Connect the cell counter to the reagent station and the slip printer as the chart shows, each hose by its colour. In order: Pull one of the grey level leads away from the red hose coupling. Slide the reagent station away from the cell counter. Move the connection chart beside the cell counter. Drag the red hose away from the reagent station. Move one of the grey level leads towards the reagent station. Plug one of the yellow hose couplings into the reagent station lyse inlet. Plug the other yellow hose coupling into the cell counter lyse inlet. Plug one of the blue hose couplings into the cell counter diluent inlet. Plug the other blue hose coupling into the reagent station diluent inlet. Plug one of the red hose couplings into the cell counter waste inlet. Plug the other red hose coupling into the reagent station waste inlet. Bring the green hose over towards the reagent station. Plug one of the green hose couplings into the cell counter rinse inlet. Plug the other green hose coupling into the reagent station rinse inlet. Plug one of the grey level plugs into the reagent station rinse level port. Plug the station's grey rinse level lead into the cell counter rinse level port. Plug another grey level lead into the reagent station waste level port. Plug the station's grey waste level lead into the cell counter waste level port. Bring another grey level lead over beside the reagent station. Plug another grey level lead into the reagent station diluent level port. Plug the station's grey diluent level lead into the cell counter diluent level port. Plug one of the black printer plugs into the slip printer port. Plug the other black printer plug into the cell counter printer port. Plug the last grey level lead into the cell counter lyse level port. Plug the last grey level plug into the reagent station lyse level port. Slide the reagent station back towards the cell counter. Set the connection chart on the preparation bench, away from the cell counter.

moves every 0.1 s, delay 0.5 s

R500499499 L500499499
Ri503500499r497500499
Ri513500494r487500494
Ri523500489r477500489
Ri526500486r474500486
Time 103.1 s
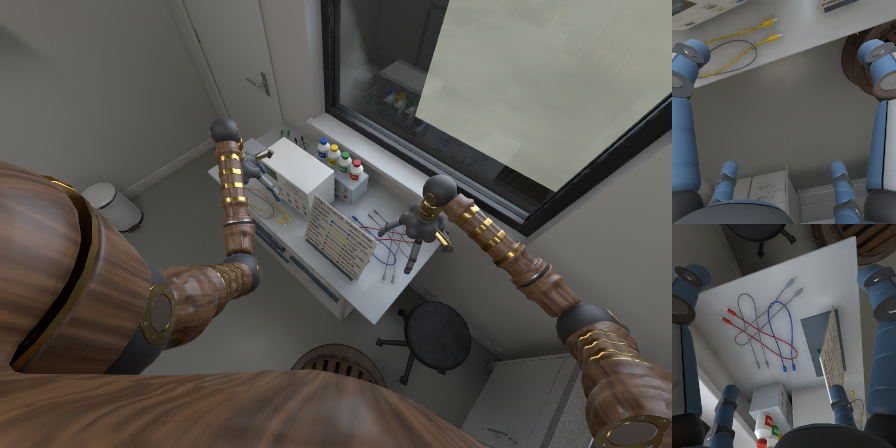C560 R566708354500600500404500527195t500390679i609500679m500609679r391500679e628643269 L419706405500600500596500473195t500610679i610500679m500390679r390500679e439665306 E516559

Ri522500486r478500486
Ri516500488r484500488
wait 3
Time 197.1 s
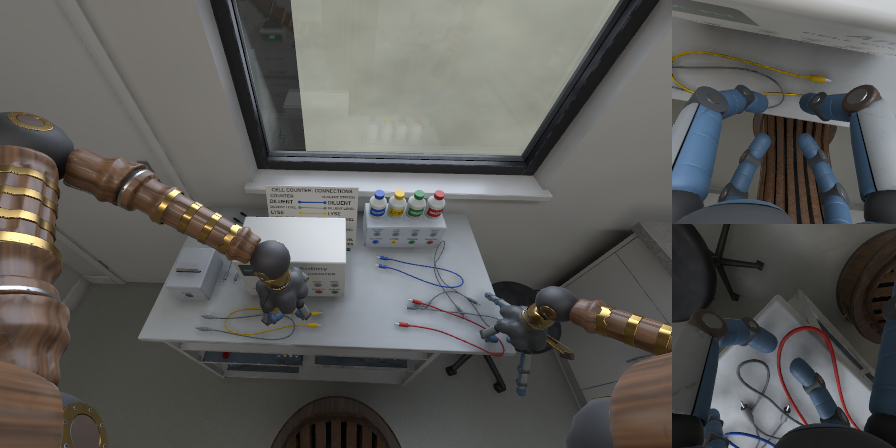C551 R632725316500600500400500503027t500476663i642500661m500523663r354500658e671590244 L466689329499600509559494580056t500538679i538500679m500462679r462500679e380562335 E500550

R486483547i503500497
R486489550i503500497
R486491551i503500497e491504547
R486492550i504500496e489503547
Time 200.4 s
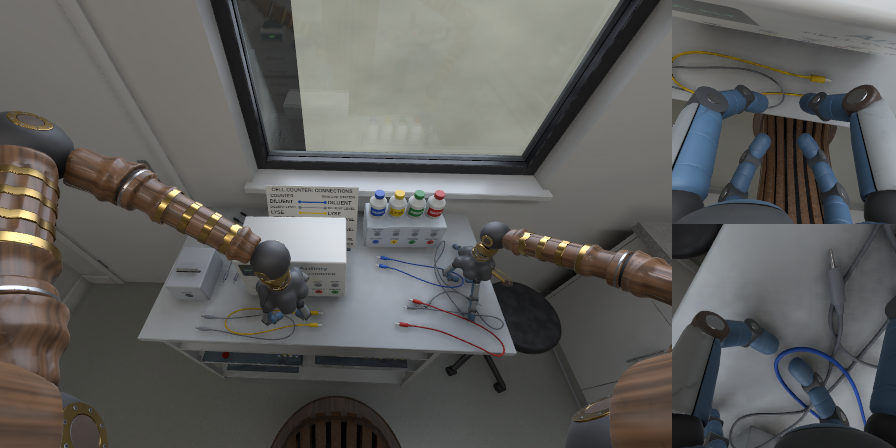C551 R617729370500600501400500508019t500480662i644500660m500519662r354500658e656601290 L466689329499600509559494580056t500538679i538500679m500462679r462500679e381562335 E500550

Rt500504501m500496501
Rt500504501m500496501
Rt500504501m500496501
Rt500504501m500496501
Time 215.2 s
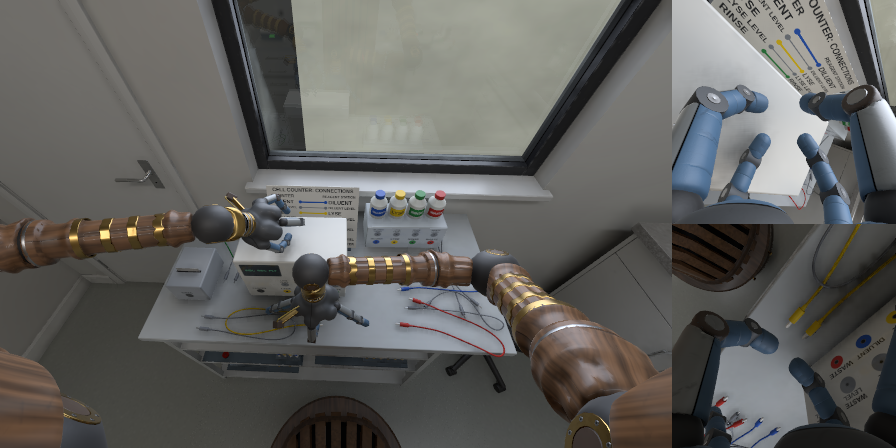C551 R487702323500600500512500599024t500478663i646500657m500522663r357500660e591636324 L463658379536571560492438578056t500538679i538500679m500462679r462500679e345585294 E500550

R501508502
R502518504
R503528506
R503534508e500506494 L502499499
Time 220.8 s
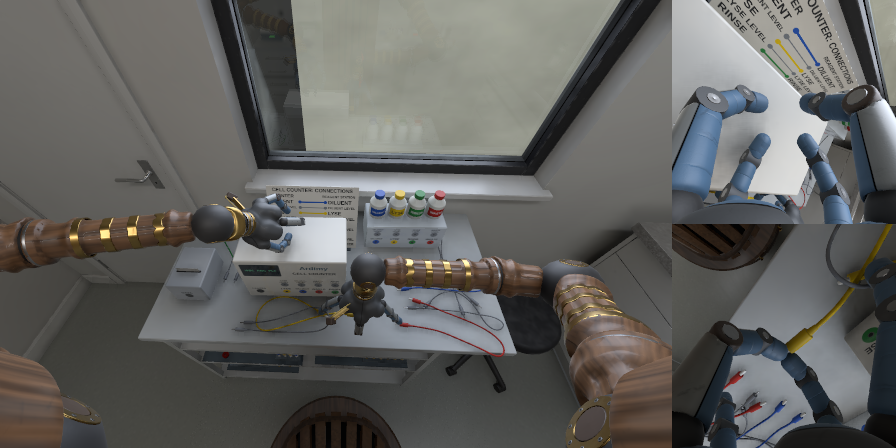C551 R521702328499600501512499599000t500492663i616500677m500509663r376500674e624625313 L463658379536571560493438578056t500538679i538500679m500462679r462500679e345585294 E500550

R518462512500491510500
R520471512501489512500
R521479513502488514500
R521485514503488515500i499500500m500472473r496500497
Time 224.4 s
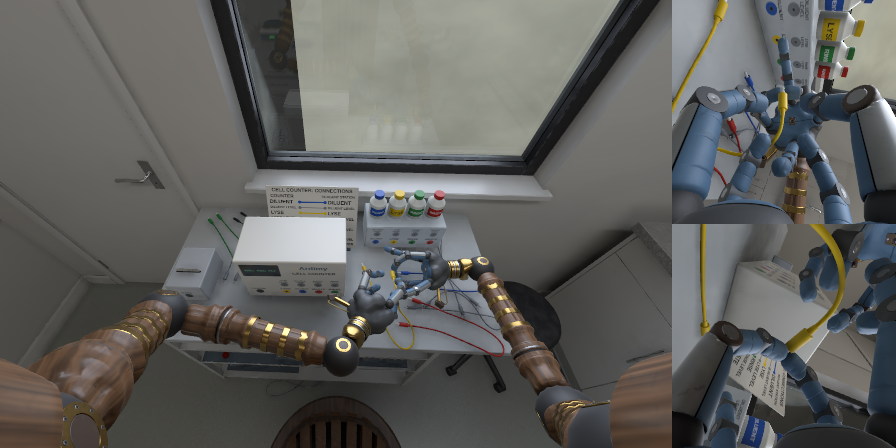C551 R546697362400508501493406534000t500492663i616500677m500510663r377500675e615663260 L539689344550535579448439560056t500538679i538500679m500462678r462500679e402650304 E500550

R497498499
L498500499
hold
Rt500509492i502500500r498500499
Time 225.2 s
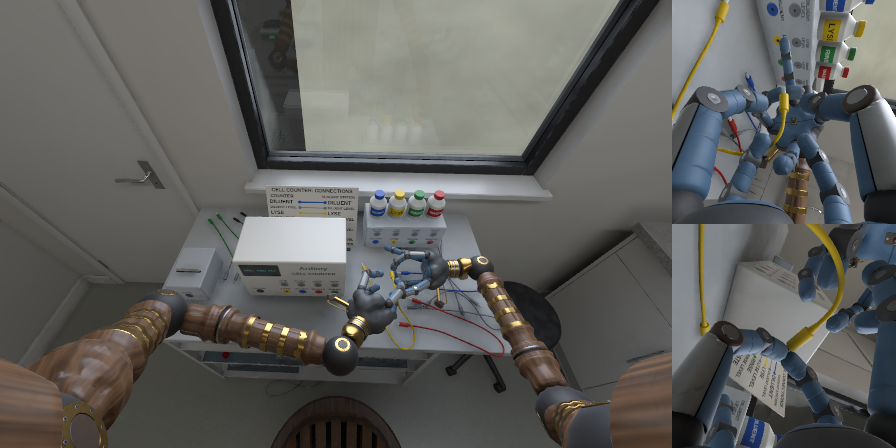C551 R545696362400508501493406534000t500491663i614500677m500510663r372500672e615663260 L538689344550536579449439560056t500538679i538500679m500462678r462500679e401649305 E500550

L514509519t500487494i481500492m500519492r519500492
L510507515500500500500t500497500i498500500m500502500r503500500
Lt500499502
Lt500503503i504500504m500496504r495500504
Lt500492496i488500495m500512495r512500494
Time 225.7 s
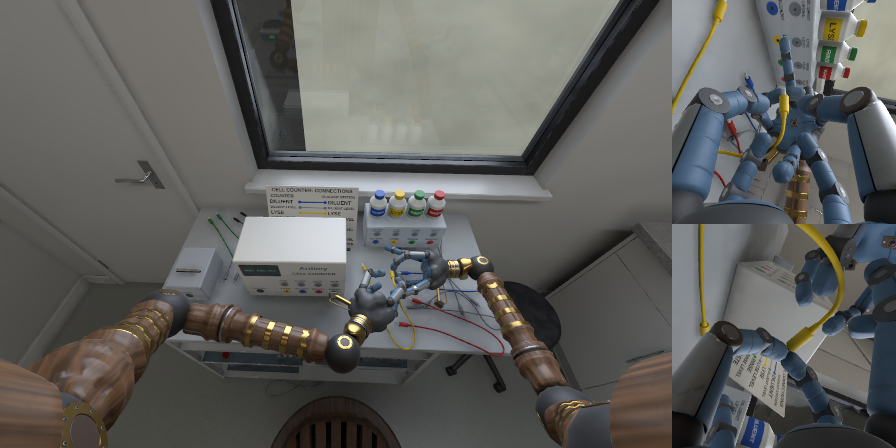C551 R546696362400508501493406534000t500491663i616500677m500510663r373500672e615663260 L541690348550535579449439560043t500530679i532500679m500468679r468500679e405651305 E500550

L499499499t500500501i500500501m500500501r500500501
Lt500495498i492500497m500507497r508500497
Lt500503503i505500504m500495504r494500504
L500499497t500498501i499500502m500500502r501500502
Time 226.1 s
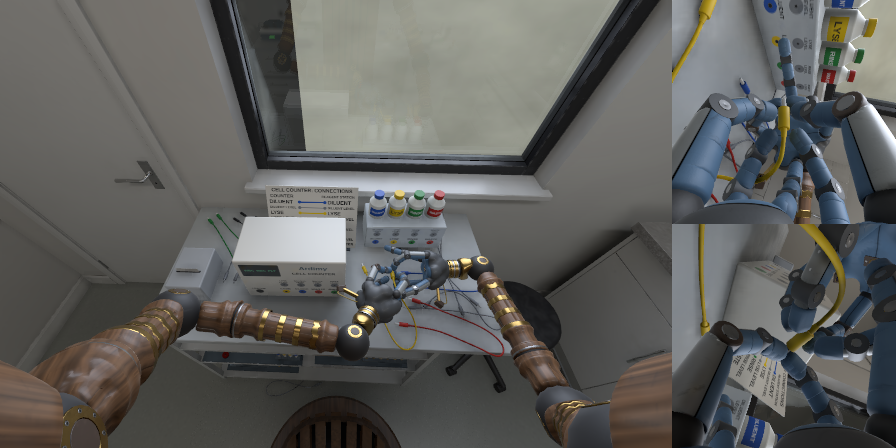C551 R545697362400508501493406535000t500491663i616500678m500510664r373500672e615663260 L545693353549535579448438559034t500527678i527500678m500473677r474500678e407651306 E500550

Li500500502m500500502
L500500498t500496501i496500501m500504501r503500501
Lt500495500i495500500m500504500r505500500
L499499499t500495500i495500500m500505500r505500500
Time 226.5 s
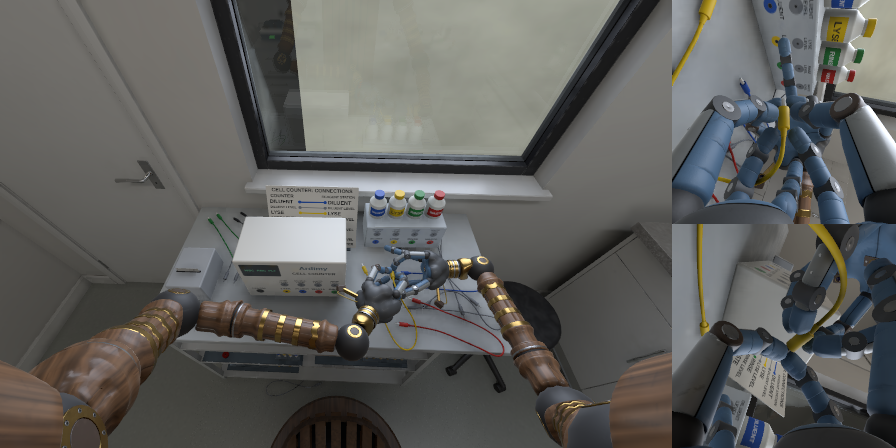C551 R545697362400508501493406535000t500491663i616500678m500510663r373500672e615663260 L545693353549535579448438559025t500523677i521500677m500478676r479500676e408651306 E500550

Lt500494500i494500500m500505500r506500500
Lt500495500i494500500m500505500r506500500
Lt500500499i499500500m500505500r506500500
Lt500501499i500501499m500506500r501500499
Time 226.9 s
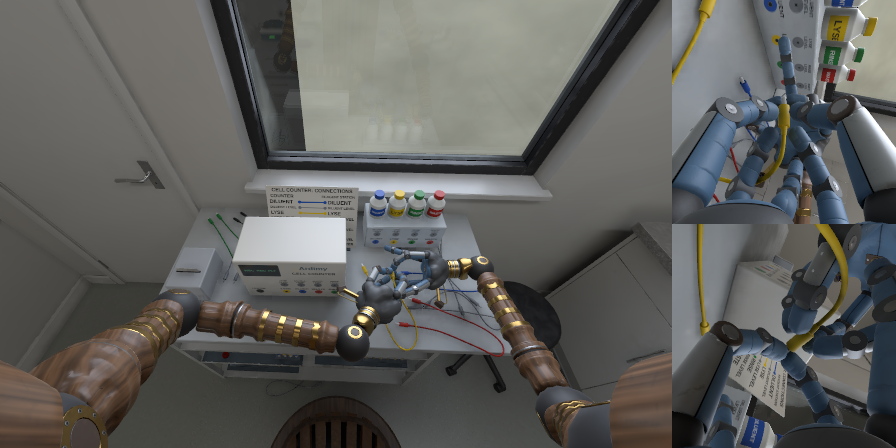C551 R545696362400508501493406534000t500491663i616500678m500510663r373500672e615663260 L545693352549535579448438560023t500521679i521500679m500478679r479500679e408651306 E500550

Lt500495498i493501497m500505498r506500497
Lt500490496i487500493m500509494r511500493
Lt500489496i485500493m500510493r513500493
Rt500505496m500493494r499500499
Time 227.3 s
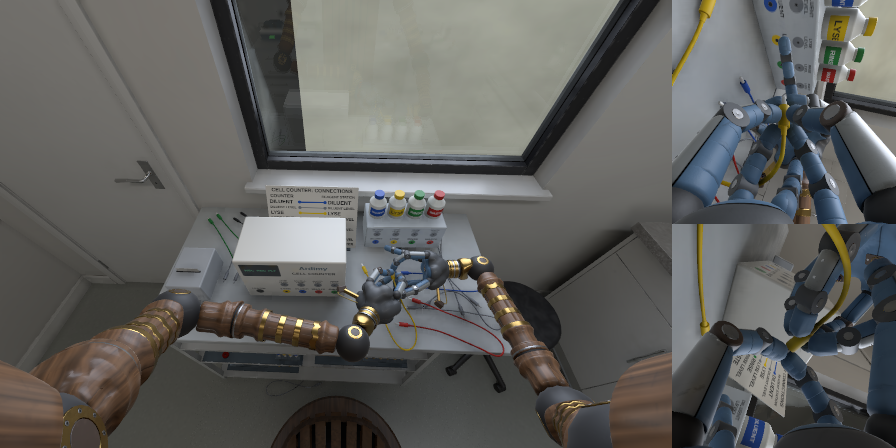C551 R546697362400508501493406535000t500491663i616500677m500510663r373500672e615663260 L545693352549535579448438559014t500517680i517499680m500483679r484500680e408651306 E500550

Rt500501500m500499500r499500500 Lt500490495i485501492m500511493r513500493
Rt500499500m500501500 Lt500489494i484501491m500513492r515500492
Rt500498500m500502500r499500499 Lt500488493i482501490m500515491r516501490
Rt500497500m500503500
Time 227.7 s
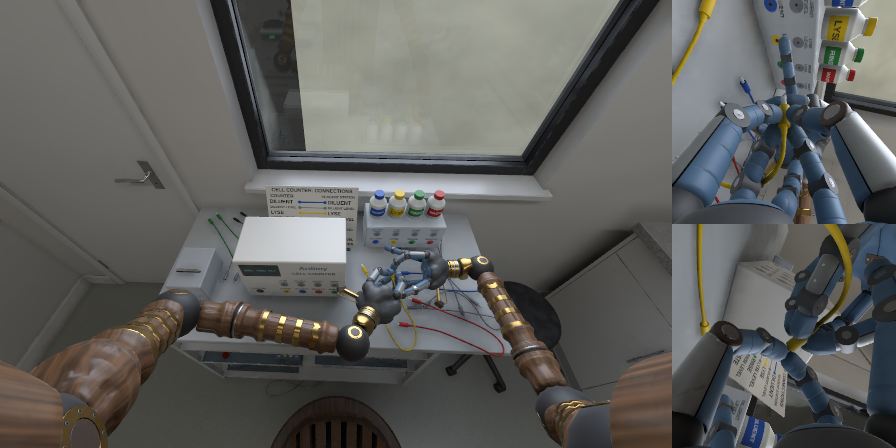C551 R546697362400508501493406535000t500491663i616500678m500509663r373500672e615663260 L545693353549535580448438559011t500516679i516499680m500485679r485500679e408651306 E500550

Rt500496500m500504500 Lr516501491
Rt500493500i513500493m500506500r492500495 Lt500489494
Rt500494499i517500491r487500491
Ri519500489m500503500r488500491
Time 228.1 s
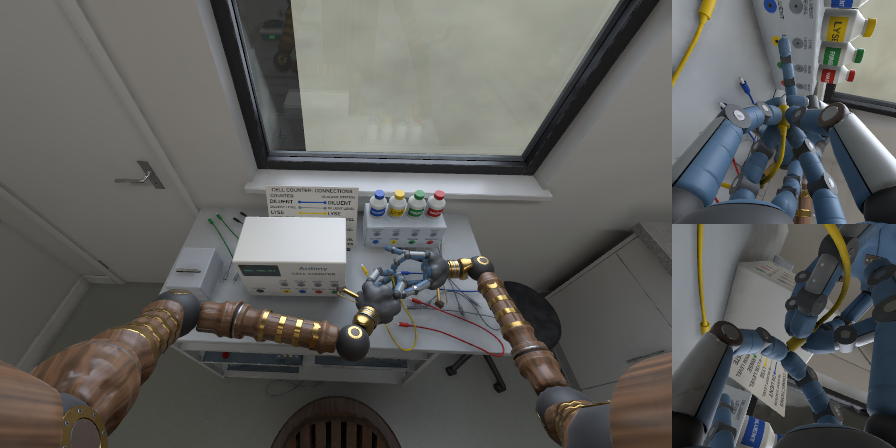C551 R546697362400508501493406535000t500491663i616500678m500510663r373500672e615663260 L545693353549535580448438559010t500515679i516499680m500485679r486499679e408651306 E500550

Rt500500499i516500489
R499500500t500501500i511500492r495500496
R499500501i509500492r491500492
R501500503i507500494
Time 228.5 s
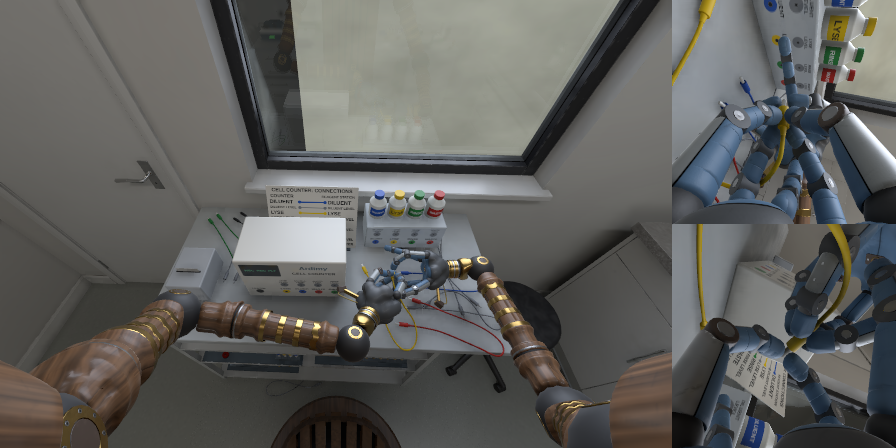C551 R545696362400508501493406535010t500485663i621500675m500515663r369500670e615663260 L545693352549535580448438559009t500515679i515498680m501485678r486499679e408651306 E500550

R503501506r495500496
R509501505r495500496
R518499501
R528490500500500498500r498500498e517489503 L500493499501500501500
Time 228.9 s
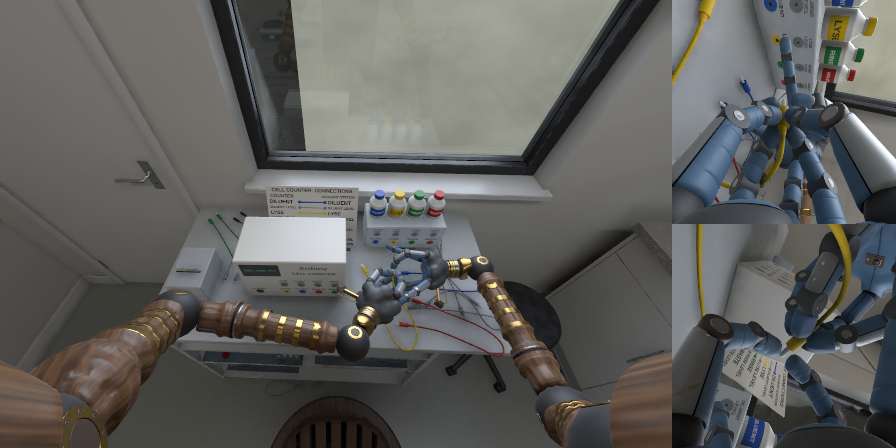C551 R545697362400508501493406535014t500483662i639500664m500516663r363500665e615663260 L545693352549535579448438559009t500515679i515498680m501485678r487499679e408651306 E500550

R536478502500500493500e528482501 L500483501502500504500
R537466504500500489500r498500498e533477500 L501470504503500508500
R533459505500500488500e534474501 L502460506505501513500
R529456506500499486500e535470504 L504456509506501515500
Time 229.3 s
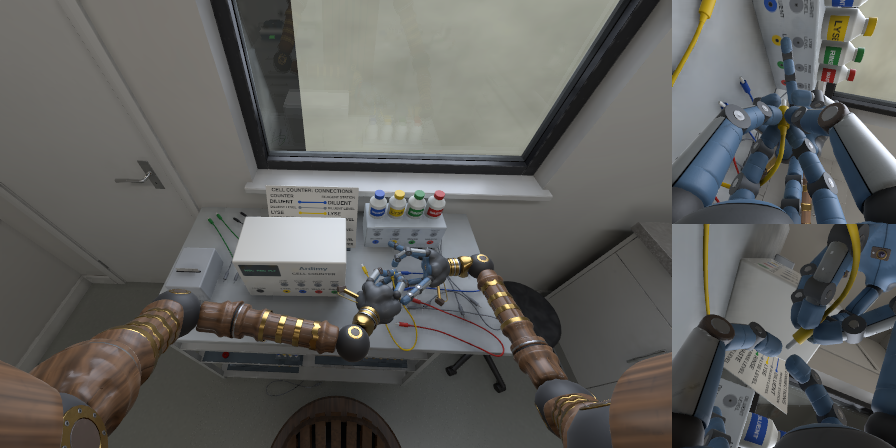C551 R548697364400508501493406535013t500483663i646500658m500516663r355500659e617661263 L545693352549535579448438559009t500515679i515498680m501485678r487499679e408651306 E500550

R527454507500499485500e535467508 L505458514507501516500
R525454508500499484500e535462511 L507467519506501516500
R524454510500499484500e533458516 L510476525506501516500
R523455515500499483500e530454522 L512487528506500516500
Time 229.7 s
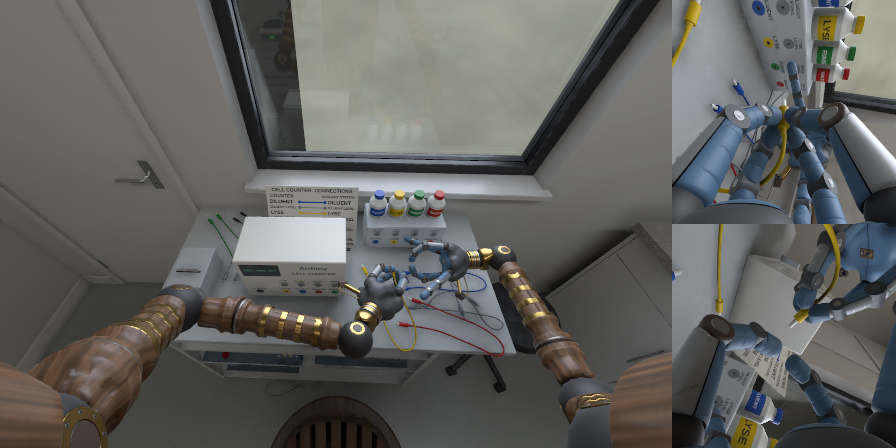C551 R564687366402520501482408535013t500483663i646500658m500516663r356500660e630652262 L545684354546537581454432557009t500515679i515498680m500485678r487499679e411647312 E500550

R521458520500499483500e526451529 L512498530506501516500
R517463528500499482500 L510510527506501516500
R512470536500499482500 L507520522505501516500
R505478542500499482500e501452552 L505527516504502516500
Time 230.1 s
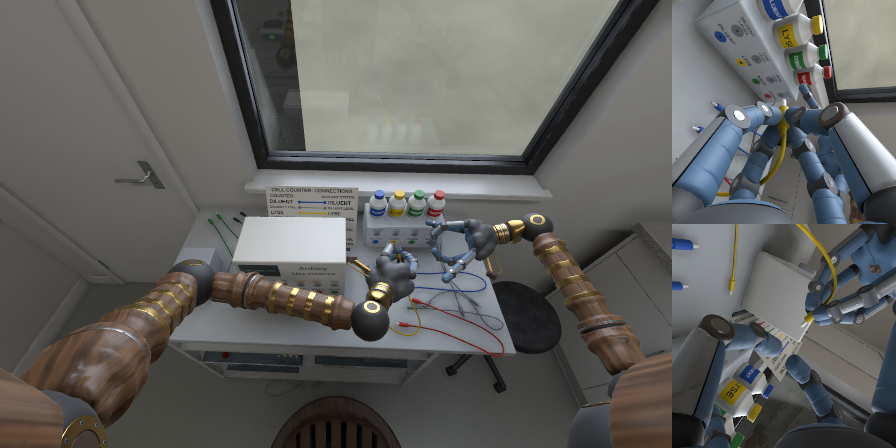C551 R576668370409542500460415535013t500483663i646500658m500516663r356500660e645636266 L548668361539540583474418551009t500515679i515498680m500485678r487499679e420638324 E500550

R499488546500499482500e493455555 L504530511504502516500
R493495548500499482500e484460556 L503532507504502516500
R486500548500500482500e475465558 L502534505504502517500
R476503545500500482500e469468555 L501535504504501517500
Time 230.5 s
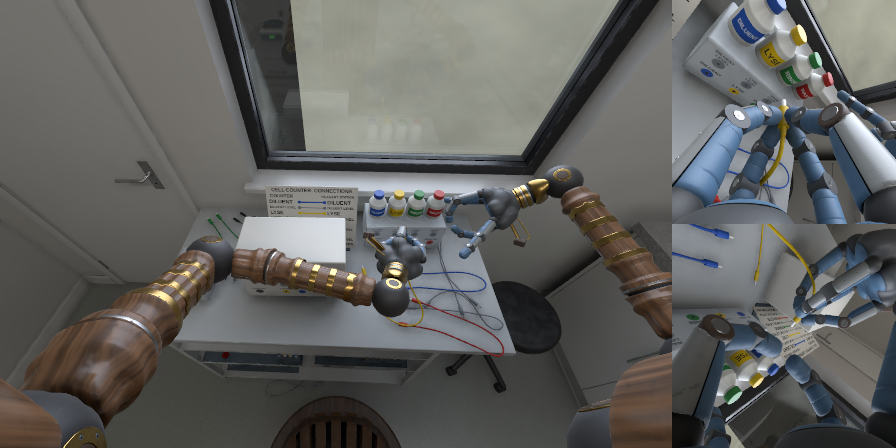C551 R585652381424565499438429534013t500483663i646500658m500516663r356500660e653614281 L553670374529541586497410544009t500515679i515498680m500485678r487499679e431631332 E500550

R466507538500499483500e464475551 L501537502503501516500
R458509529501499484500e462481546 L501538502503502516500
R452511520501499484500e460485542 L501541502503502517500
R452516513500499486500e460491536 L501542505502501517500
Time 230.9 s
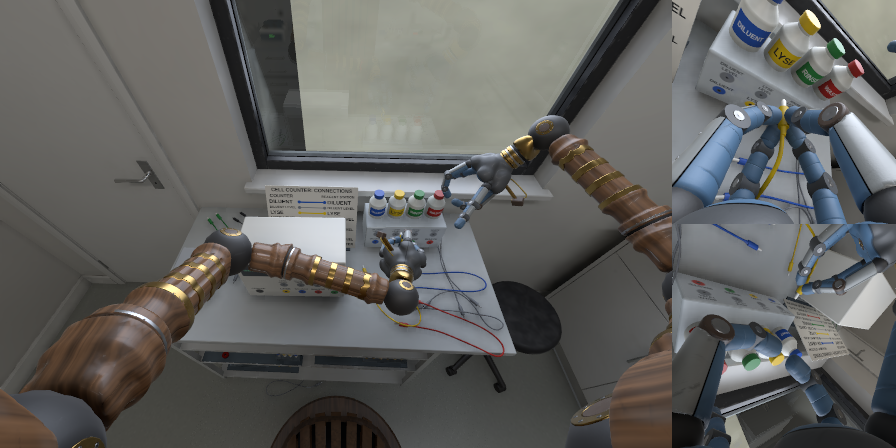C551 R585648401444583496421448533013t500483663i646500658m500516663r356500660e647595305 L555683379521542588521410538009t500515679i515498680m500486678r487499679e441629333 E500550

R456524510500500488500e460498531 L501543509502501516500
R469527507501500491500 L501534514501501512500
R485526502 L500517517
R497519498 L500504515499501501500
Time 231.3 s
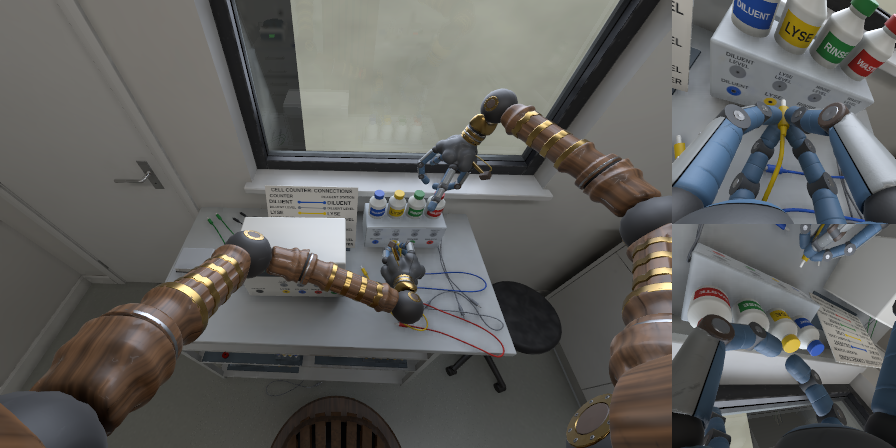C551 R571652417466594495410469532013t500483663i646500658m500516663r356500660e632585325 L556701381512541590544416532009t500515679i515498680m500486678r487499679e454631330 E500550

R500508498
R499501498500500500500
L498498499500500500500
hold
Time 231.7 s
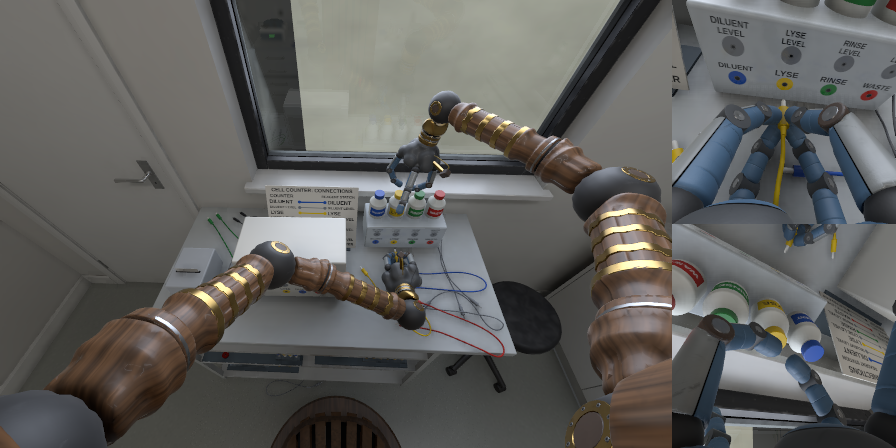C551 R556662421481598494406484531013t500483663i646500658m500516663r356500660e620586333 L556717387505540591561426530009t500515679i515498680m500486678r487499679e465633326 E500550

hold
hold
hold
L499499498
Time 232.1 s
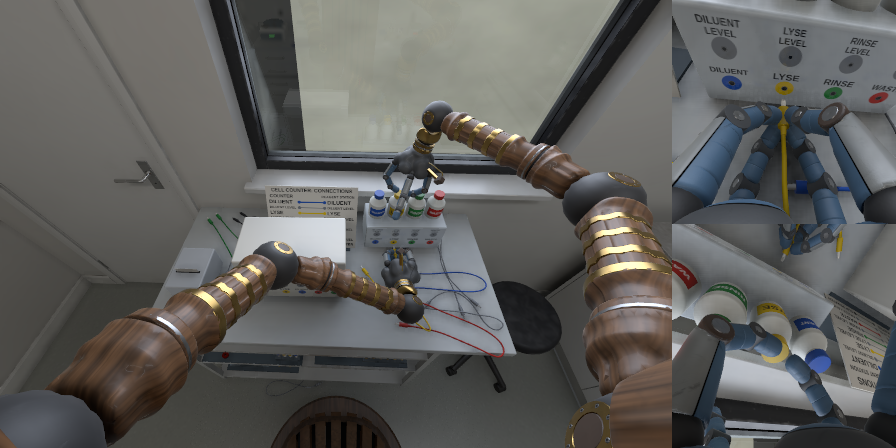C551 R556666421481598495406484531013t500483663i646500658m500516663r356500660e619588333 L556718390505541591561427530009t500515679i515498680m500486678r487499679e464633326 E500550

hold
hold
hold
hold
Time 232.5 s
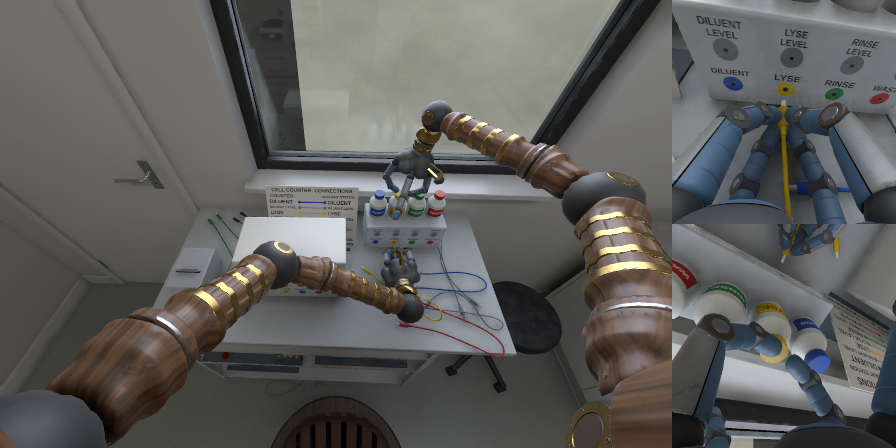C551 R556666421481598495406484531013t500483663i646500658m500516663r356500660e619588333 L556717390505541591561427530009t500515679i515498680m500486678r487499679e464633326 E500550

R500504499500501499500t500502500m500497499r498500498 L500499503503500500500
R500509499t500502499m500496498 L500500506506500500500
R500510499t500508494i497500503m500488491r501500501 L500500507507499500500
R500508499t500502499i499500500m500497498r497500498 L500499507506499500500
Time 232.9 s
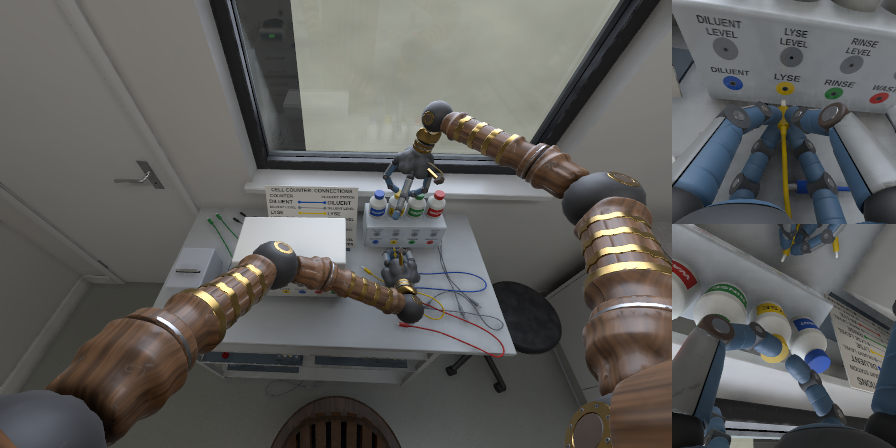C551 R556666421481598495406484531013t500483663i646500658m500516663r356500660e619588333 L556718390505541591561427530009t500515679i515498680m500486678r487499679e464633326 E500550

R499507498t500506497i497500502m500491493r500500499 L501499505504500500500
R498508498t500508496i494500505m500487490r504500503 L500500504
R497511499t500508496i492500506m500485488r508500506e494505502 L498501505
R496511499t500493507i504500497m500507506r497500497e494504503 L499502505
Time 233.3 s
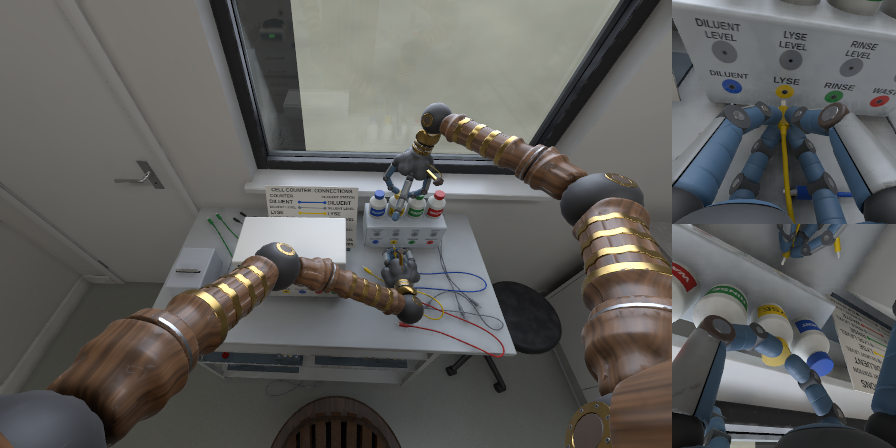C551 R556669421482598495407484532008t500486662i646500658m500514662r357500660e619590333 L556718392505536593561425526009t500515679i515498680m500486678r487499679e467634325 E500550

R496512499t500491509r493500494 L499502505
Rt500490510r490500492 L499501506
Rt500494507i500500499m500501502r491500492
Rt500501502i496500504m500492495r496500496
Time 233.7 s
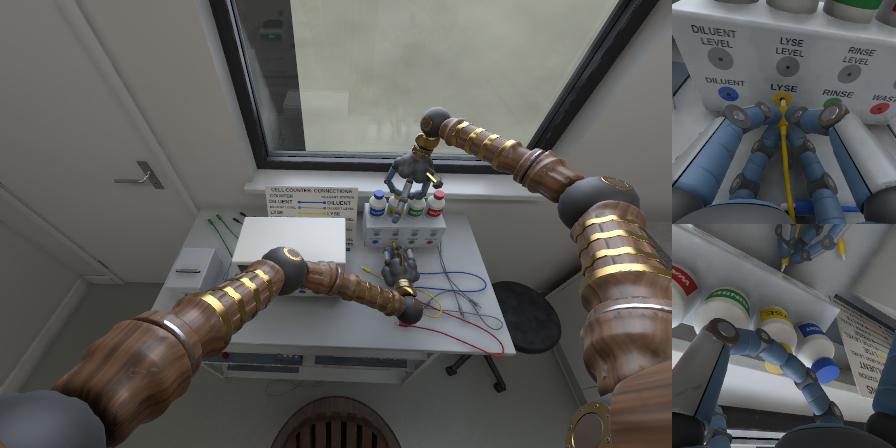C551 R557671422482598495407484532000t500493655i641500661m500507657r362500665e619590334 L557718395504532595561424523009t500515679i515498680m500486678r487499679e469634324 E500550

Rt500507497i493500506m500483487r501500501
Rt500509497i492500506m500482486r505500503
Ri492500506r505500504
Ri492500506r505500504 L499499503t500485492i478503487m500519489r521500487
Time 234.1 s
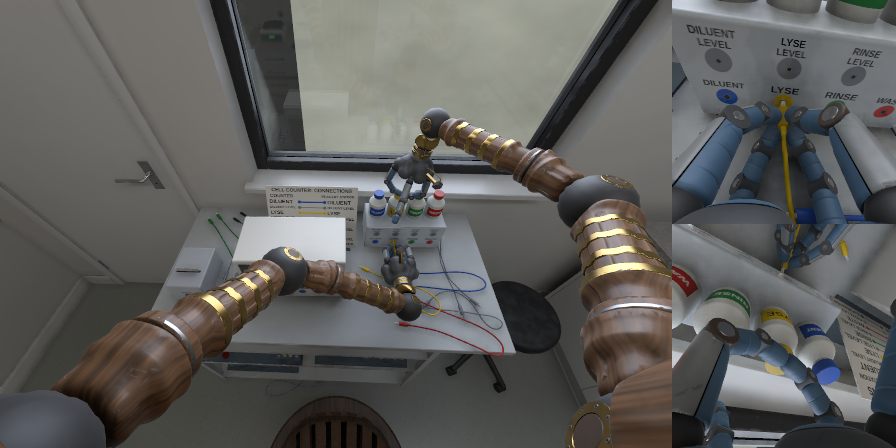C551 R557671423482598496406485532000t500492655i646500658m500508657r362500664e619590335 L557718397504532595561424523009t500515679i515498679m500486678r486499679e470634325 E500550

Ri492500505r508500505 L499499505t500476485i465502476m500531478r533500476
Ri492500505r504500503 L499498507t500471480i458502467m500538470r540500468
Ri492500505r503500502 L498498511t500471479i458503467m500539469r540501467
Ri492500505r504500502 L497499514m501539469r540501467
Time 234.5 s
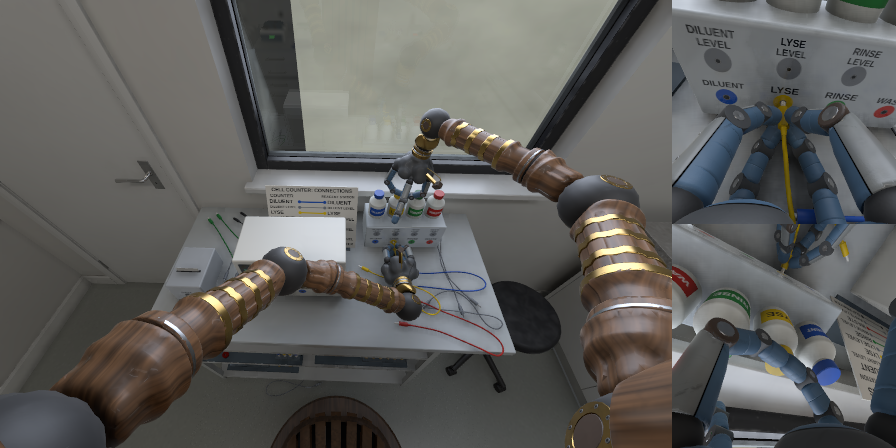C551 R557671423482598495406485532000t500492654i638500664m500507655r365500667e618590335 L557718398504532595561424523009t500515679i515498679m500486678r486499679e470634325 E500550

Ri491500505r501500501 L498500514t500472480
Rr501500501 L497500517
Rt500508496r502500501
Rt500507496i496500501m500484487r500499500
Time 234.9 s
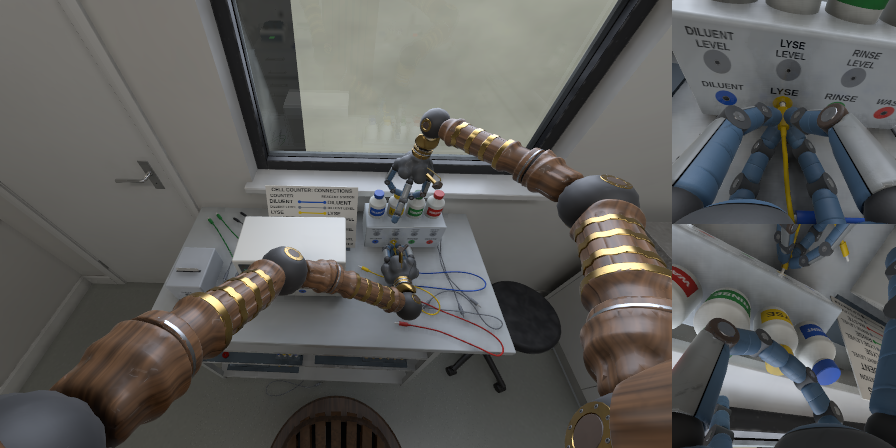C551 R557671423483598496406485532000t500492654i629500670m500507655r371500671e618590335 L557718399504532595561424523007t500513678i514497679m500486678r487499678e470634326 E500550

Rt500506497i496500501m500485488r498500499
Ri497500501
Rt500506497
Rm500486488
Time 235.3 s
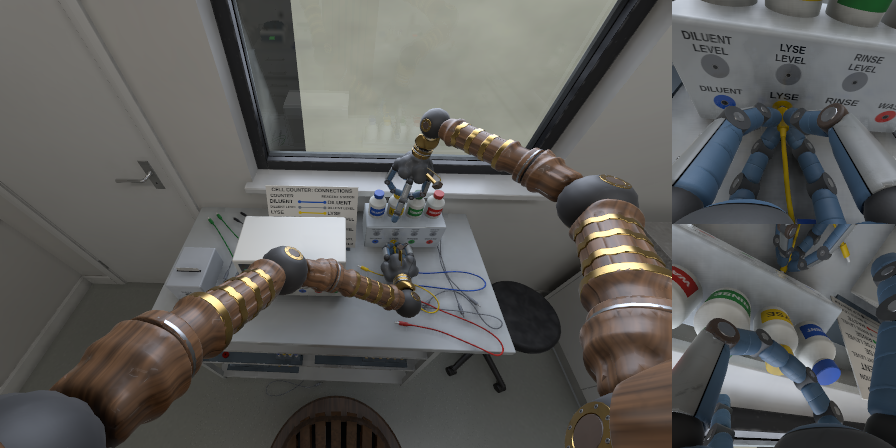C550 R557671424483598496406485532000t500492654i620500675m500507655r372500672e618590336 L557718401505532595561424523007t500513678i514497679m500486678r487498678e470634326 E500550

Rt500506497 L497500516
Rt500505497m500487488 L497500518
Rm500487489 L497500517
Rt500505498m500488489
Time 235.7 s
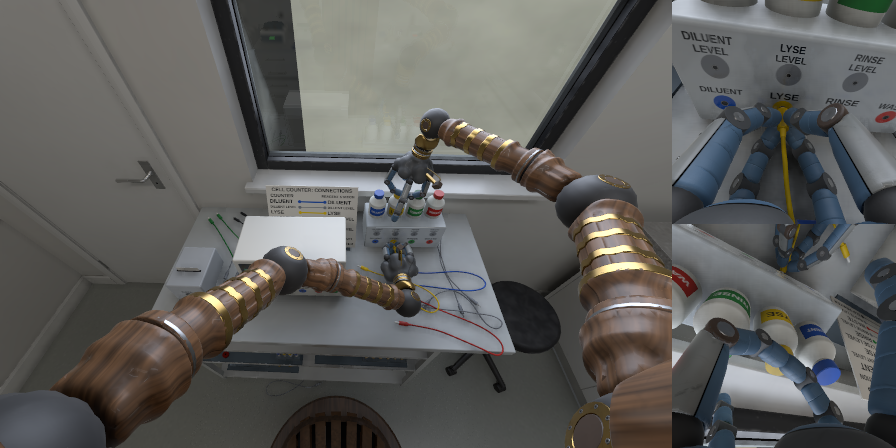C550 R557671424482598496406485532000t500492654i616500677m500506655r372500672e618590336 L557718401505532595561424523007t500513678i514497679m500486678r487498678e470634326 E500550

Rt500505499
Rt500504499m500489490
hold
hold
